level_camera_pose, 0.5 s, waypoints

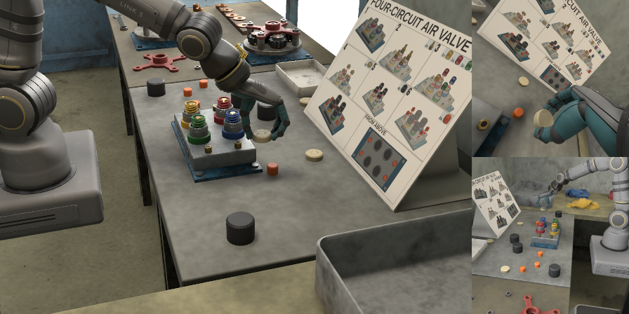R 41 458 905, 1 100 0, 100 -1 0, 30, tips 12 14 105, 20 56 105, 6 57 105. Base. Camera 562, -1 49 87, 100 2 0
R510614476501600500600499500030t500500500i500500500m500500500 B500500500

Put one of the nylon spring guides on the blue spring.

R497611504500600499600500493015t501511498i499494498m500494498
